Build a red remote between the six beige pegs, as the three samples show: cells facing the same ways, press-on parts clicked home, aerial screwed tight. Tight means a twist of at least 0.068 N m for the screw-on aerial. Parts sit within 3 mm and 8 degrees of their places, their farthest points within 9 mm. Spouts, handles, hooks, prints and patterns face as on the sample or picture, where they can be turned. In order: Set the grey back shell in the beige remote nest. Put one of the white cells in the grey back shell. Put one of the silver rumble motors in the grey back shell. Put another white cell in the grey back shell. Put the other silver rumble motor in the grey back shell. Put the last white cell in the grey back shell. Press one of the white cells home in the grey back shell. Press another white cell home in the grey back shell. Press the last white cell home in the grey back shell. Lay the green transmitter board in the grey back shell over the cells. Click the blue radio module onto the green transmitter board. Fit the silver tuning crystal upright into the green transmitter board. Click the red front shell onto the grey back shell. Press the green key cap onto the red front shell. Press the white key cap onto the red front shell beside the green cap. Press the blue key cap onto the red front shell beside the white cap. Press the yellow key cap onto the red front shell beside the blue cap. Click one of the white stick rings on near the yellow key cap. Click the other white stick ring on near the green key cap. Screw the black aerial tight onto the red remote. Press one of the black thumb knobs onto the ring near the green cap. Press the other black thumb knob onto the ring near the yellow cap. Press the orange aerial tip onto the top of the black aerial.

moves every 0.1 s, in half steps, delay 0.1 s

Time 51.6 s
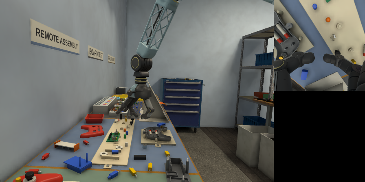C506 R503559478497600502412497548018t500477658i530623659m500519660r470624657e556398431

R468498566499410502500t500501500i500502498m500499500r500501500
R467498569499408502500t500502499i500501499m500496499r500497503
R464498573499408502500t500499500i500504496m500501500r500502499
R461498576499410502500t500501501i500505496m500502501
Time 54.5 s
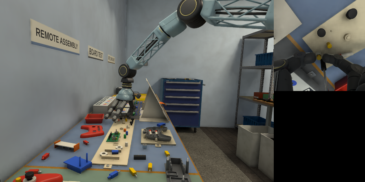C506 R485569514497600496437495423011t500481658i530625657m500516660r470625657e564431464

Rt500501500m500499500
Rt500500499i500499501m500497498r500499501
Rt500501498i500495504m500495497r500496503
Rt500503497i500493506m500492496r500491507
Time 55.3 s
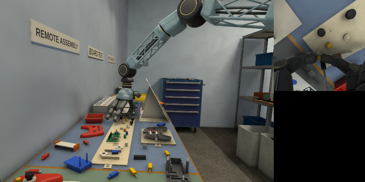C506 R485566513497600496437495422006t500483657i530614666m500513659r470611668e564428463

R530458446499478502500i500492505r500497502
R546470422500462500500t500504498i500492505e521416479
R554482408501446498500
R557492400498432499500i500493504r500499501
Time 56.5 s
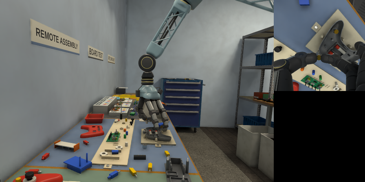C506 R517559458503600497571496430006t500483657i530595676m500513659r470599674e578393455

R557498400499428498500
R552500409500440500500r500496501
R547504420498454499500
R535508439499470498500
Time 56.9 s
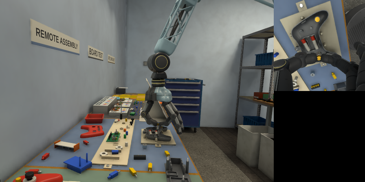C506 R527559440504600499593496464006t500483657i530595676m500513659r470595676e578388450

R525514459499484498500
R512510481500492500500
R504504493500498500500
hold
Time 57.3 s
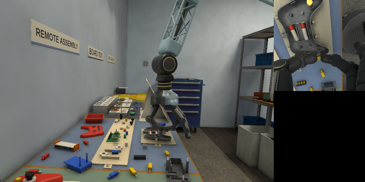C506 R531561433504600499597496475006t500483657i530595676m500513659r470594676e575387445

R500500500
R499502502
R501506502
R501512502
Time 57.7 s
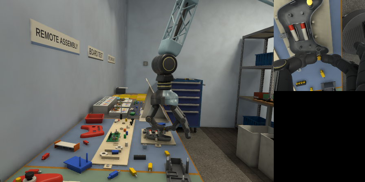C506 R531562433505600499597495475006t500483657i530595676m500513659r470594676e575387445

R501516502
R499516502
R500514500
R500512500
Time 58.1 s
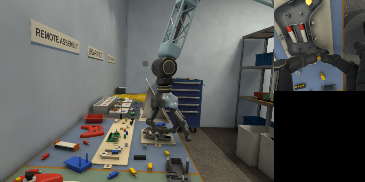C506 R531565434505600499597495475006t500483657i530595676m500513659r470594676e572390446

R500508500
R500506500
R500506500
R500506500
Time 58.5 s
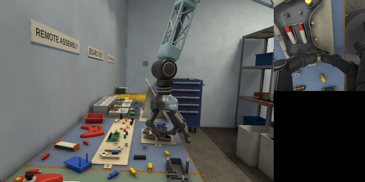C506 R531566434505600499597495475006t500483657i530595676m500513659r470594676e572391445

R500504500
R500502500
hold
hold
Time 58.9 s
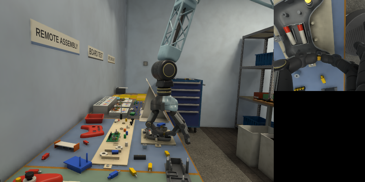C506 R531567434505600499597495475006t500483657i530595676m500513659r470594676e571391445

hold
R501502498
Rt500503499m500495498
R502502501t500501499m500498499
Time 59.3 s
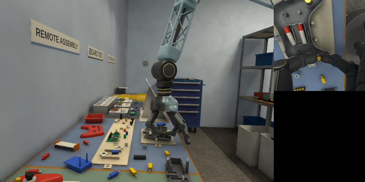C506 R531568433505600499597495475006t500483657i530595676m500513659r470594676e571391445

R502502501t500499500m500501500
hold
Rt500499500
Rt500499500m500501500
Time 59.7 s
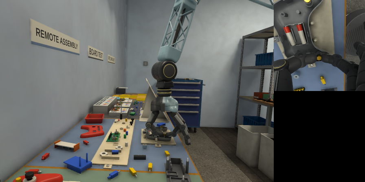C506 R531568434505600499597495475009t500482657i530595676m500514660r470594676e570392445

R500498500t500497500i500502499m500503500r500502499
hold
Ri500504498r500504498
Rt500500501i500514492r500516492
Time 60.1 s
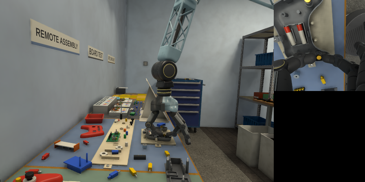C506 R531568434505600499597495475013t500480657i530596675m500517660r470595675e570392445

Ri500520488m500501500r500520489
Ri500520488r500516490
R500498500i500515490r500514490
R500490500i500509493r500511492
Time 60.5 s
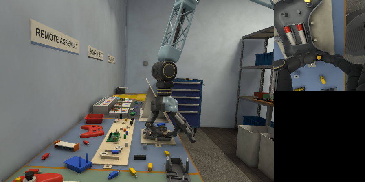C506 R531568434505600499597495475014t500480658i530619662m500518660r470616664e571392445

R499480502i500506495m500499500r500509493
R496472505t500501500
R487468515
R469474535499502498500
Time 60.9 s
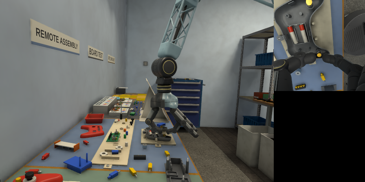C506 R530563435505600499597495475013t500480658i530625657m500517660r470623658e574388446

R453484553r500502498
R442496570499504496500
R433500578499506496500
R431504580499508496500
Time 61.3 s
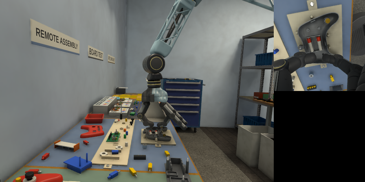C506 R519560448508600498596492472012t500481658i530625657m500517660r470623659e577395456

R430506582499508496500
R430506582499506496500
R430504582499506496500
R430504582499508496500
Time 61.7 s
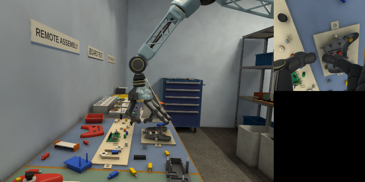C506 R507561463511599496594488468012t500481658i530625657m500517660r470623659e576404462

R428506583499508496500
R428506581499508498500
R430506582499508498500
R433504580499508496500
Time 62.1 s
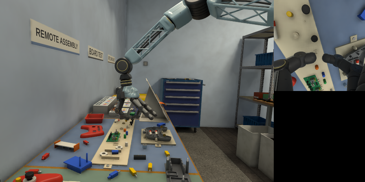C506 R492562480514599493592484463012t500481658i530625657m500517660r470623659e571419466

R434506576501506496500
R438508569501504498500e468590495
R445508559e481600507
R459512546502502501500e490596512
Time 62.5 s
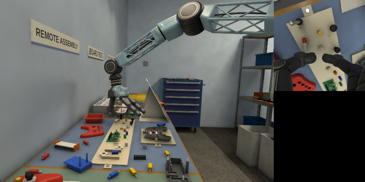C506 R478563496517598491590481460012t500481658i530625657m500517660r470623659e563444466

R471518533e497582510
R484514518502502501500e501552504
hold
hold
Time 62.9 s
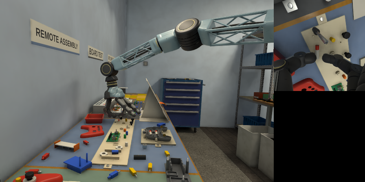C506 R474566501518598491589480459012t500481658i530625657m500517660r470623659e562456468

hold
R497510497502496501500e503516505
R497520497502494501500e508528509
R497526497500494500500e508536507
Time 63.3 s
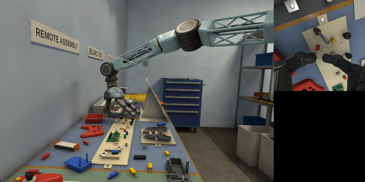C506 R474567501517598492590481460012t500481658i530625657m500517660r470623659e563456468

R498520499e504524501
R501520498500498500500
R498510499
hold
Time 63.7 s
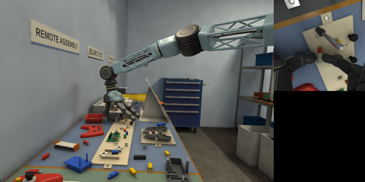C506 R473571500517598493591481462012t500481658i530625657m500517660r470623659e563462468

hold
Rt500503500m500497500r500502498
Rt500504500m500495500
Rt500504500
Rt500504500m500495500
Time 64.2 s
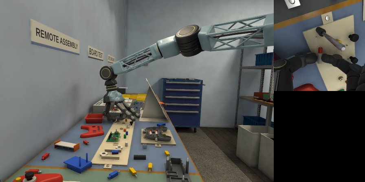C506 R473572500517598493591481462006t500484657i530625657m500514660r470622659e563463468

Rt500503500m500501500
Rt500503500
Rt500500499i500499501m500497499r500502498
Rt500500499i500496504m500493497r500499501
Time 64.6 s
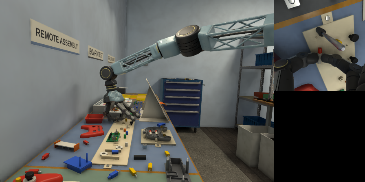C506 R473572500517598493591481462003t500487658i530625657m500514660r470622660e563463468

R501494498i500493506r500496503e504498507
R502480494t500502499i500491507r500494505e509490511
R506476481500492500500i500492506r500493506
R512484460500476500500t500504498i500492506r500492506e528478525
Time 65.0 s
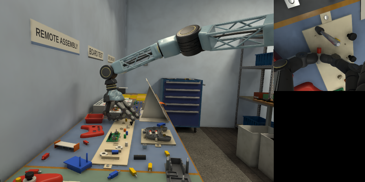C506 R474569500517598493591481462003t500485658i530617663m500511660r470617663e564462469

R513494448500468500500i500492505e539508537
R511500457500474500500i500492505r500494504
R506504473500482500500i500492505r500495503
R503508476499486498500i500492505r500495503
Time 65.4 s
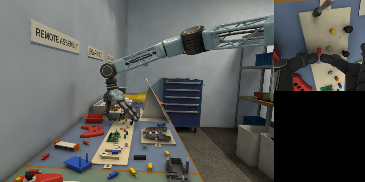C506 R476568491518598497596482480002t500485658i530608670m500511660r470609669e570461475

R503506482498490499500i500492505r500495503e541620525
R504504495500494500500i500494503r500495503e542610521
R504500501e526570512
Re508524502
